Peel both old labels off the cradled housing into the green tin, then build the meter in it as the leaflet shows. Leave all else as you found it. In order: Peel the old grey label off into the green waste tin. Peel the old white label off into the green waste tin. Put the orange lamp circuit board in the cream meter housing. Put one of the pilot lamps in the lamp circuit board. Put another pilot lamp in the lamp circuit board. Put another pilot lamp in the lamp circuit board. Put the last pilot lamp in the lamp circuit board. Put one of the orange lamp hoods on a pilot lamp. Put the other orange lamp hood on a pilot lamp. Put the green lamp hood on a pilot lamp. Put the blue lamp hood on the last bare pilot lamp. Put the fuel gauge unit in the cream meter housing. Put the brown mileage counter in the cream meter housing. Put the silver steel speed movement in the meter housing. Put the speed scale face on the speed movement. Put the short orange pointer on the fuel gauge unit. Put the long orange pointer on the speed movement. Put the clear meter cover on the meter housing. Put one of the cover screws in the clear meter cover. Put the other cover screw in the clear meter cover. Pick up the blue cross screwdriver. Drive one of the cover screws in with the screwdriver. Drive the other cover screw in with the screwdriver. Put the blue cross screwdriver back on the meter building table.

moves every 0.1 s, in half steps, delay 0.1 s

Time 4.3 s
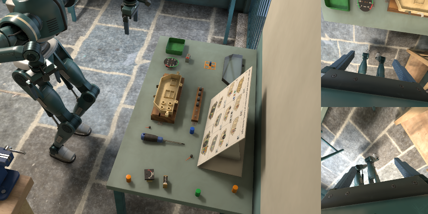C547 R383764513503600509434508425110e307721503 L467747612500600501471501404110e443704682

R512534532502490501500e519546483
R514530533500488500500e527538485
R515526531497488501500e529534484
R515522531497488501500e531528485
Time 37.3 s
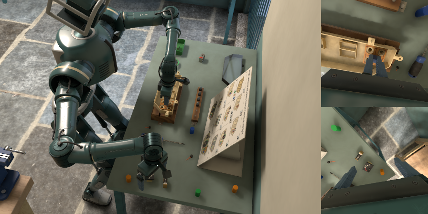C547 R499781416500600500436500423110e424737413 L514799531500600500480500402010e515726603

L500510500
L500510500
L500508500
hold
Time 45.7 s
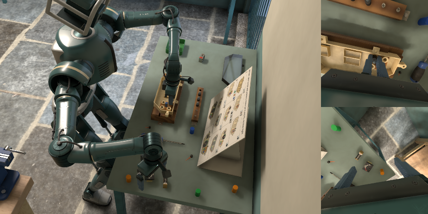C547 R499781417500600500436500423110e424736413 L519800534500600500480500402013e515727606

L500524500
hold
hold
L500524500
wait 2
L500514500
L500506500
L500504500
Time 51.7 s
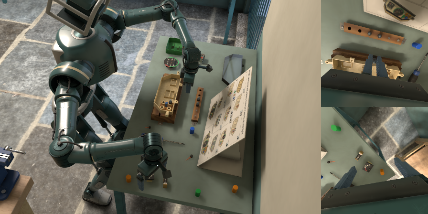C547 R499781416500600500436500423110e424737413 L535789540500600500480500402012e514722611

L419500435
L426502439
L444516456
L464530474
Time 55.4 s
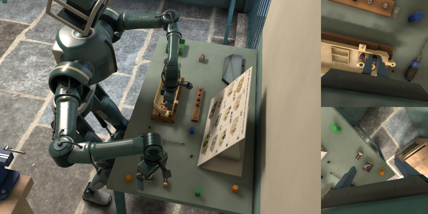C547 R499781416500600500436500423110e424737413 L518800525501600500480500402013e515727598

hold
L500498500
L500492500
L500482500
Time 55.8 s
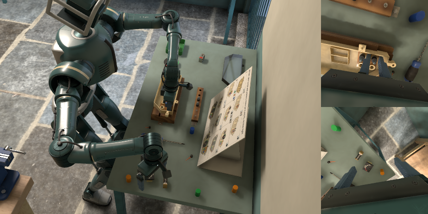C547 R499781416500600500436500423110e424737413 L518801525500600500480500402022e515727598

L500466500
L505456503500500500506
L527464517
L553476532
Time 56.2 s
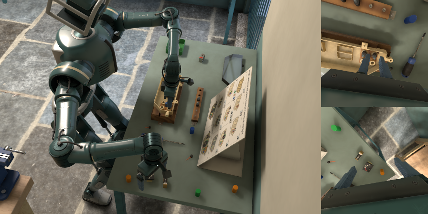C547 R499781416500600501436500423110e424737413 L520793527501600500480500402028e515723600

L568490542e499492531
L575500546e500500530
L579502548
L579506548
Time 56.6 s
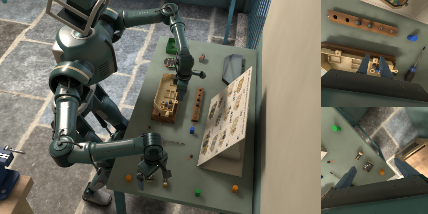C547 R499781416500600501436500423110e424736413 L534791535500600500480500402028e515723606

L573516545
L568528542
L557534534
L541536525
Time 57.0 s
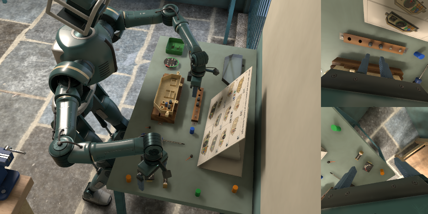C547 R499781416500600500436500423110e424736413 L551797546500600500480500402028e515728610

L525528516
L514518508
L507508504
hold
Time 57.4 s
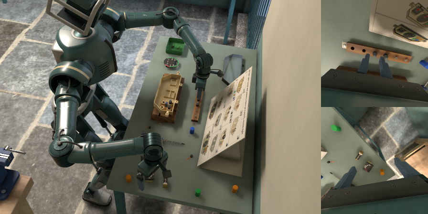C547 R499781416500600500436500423110e424736413 L555801548500600500480500402028e515731610

hold
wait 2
L496508498500500500495
L495518497
L495526497
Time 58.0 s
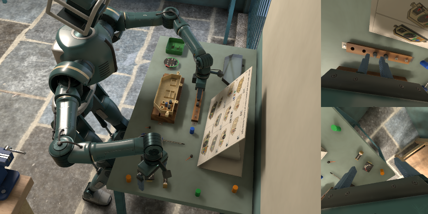C547 R499781416500600500436500423110e424736413 L555802548500600500480500402025e515731610

L498526499
L500522500
L500518500
L500512500
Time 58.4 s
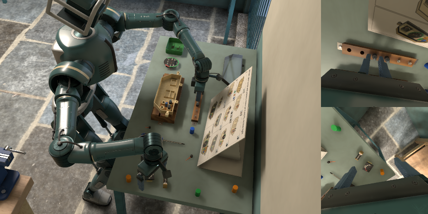C547 R499781416500600500436500423110e424736413 L554807548500600500480500402023e515734610

L500504500
hold
L500498500500500500477
hold
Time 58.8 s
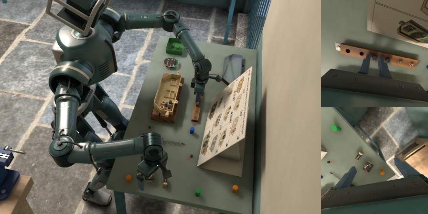C547 R499781416500600500436500423110e424736413 L554808548500600500480500402023e515735610

L500500500
hold
hold
hold
L500488500
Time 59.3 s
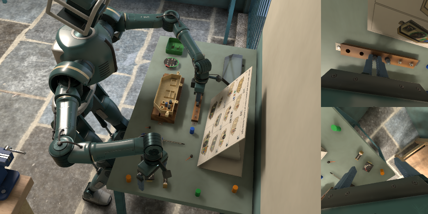C547 R499781416500600500436500423110e424736413 L554808548500600500480500402012e516735610

L497474501
L486450497
L470432493
L453428486
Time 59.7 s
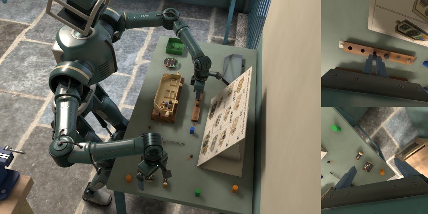C547 R499781416500600500436500423110e424736413 L552800548500600500480500402012e515729612

L439436482e493458512
L425460479e493464508
L412482477e495476504
L407496474e498486495
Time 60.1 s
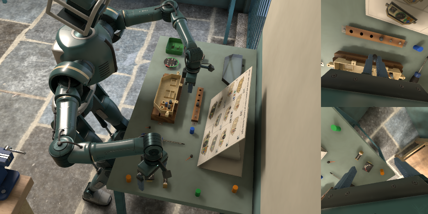C547 R499781416500600500436500423110e424737413 L537789543501600500480500402012e514722614

L407500474e499490493
L409500475e500488484
L417502477
L439516482
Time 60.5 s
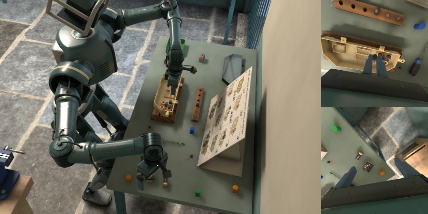C547 R499781416500600500436500423110e424737413 L519789538501600500480500402012e514720612

L465528490499500502500
L482532495
L494528499
L500520500
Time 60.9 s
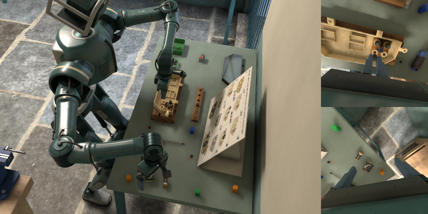C547 R499781416500600500436500423110e424737413 L510794536500600500480500402012e514721609

L502514501
hold
L500502500
hold
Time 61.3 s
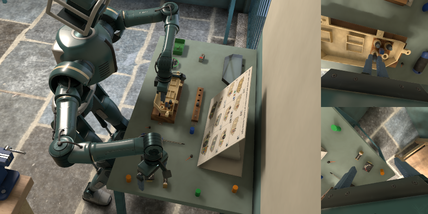C547 R499781416500600500436500423110e424737413 L510797536500600500480500402013e515723608

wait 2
L500504500
L501510498
L501512498
L500512500
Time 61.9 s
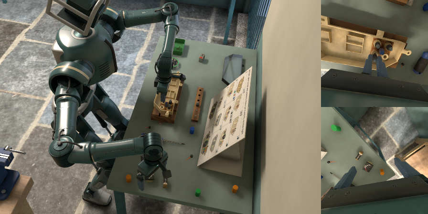C547 R499781416500600500436500423110e424737413 L510798536500600500480500402013e515724608

L500510500
L500510500
hold
hold
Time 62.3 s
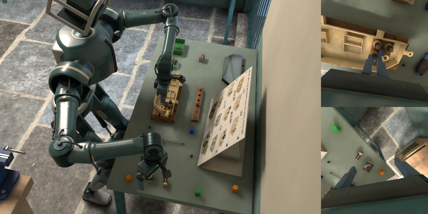C547 R499781416500600500436500423110e424737413 L510800536500600500480500402013e515725608

hold
L502506501
L502510501
L500514500
L500518500
L502522501
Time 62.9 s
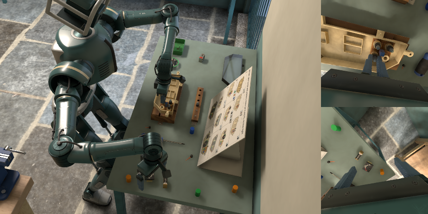C547 R499781417500600500436500423110e424736413 L510800536501600500480500402013e515725608

L502526501
hold
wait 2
L502514501
L502506501
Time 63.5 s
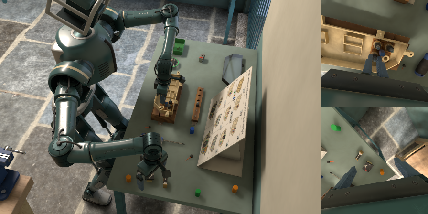C547 R499781417500600500436500423110e424737413 L510800536501600500480500402013e515725608

L500504500
L500504500500500500510
L500504500500500500509
hold
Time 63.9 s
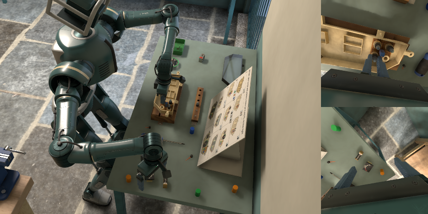C547 R499781416500600500436500423110e424737413 L510801536500600500480500402023e515726608

hold
L500498500
L502492501
L502482501
L500468500
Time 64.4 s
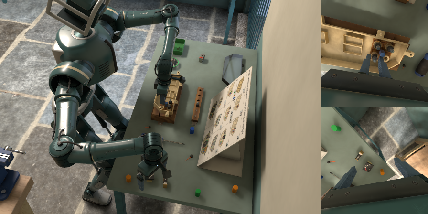C547 R499781416500600500436500423110e424737413 L510800536500600500480500402022e515724608

L504458500502500501506
L531462501
L562476504
L581490506
